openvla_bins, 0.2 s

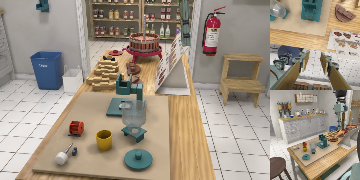R 202 -207 973, 14 89 43, 10 -45 89, 44. Camera 569, 1 -89 -45

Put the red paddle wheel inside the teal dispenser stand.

97 144 119 126 131 122 62
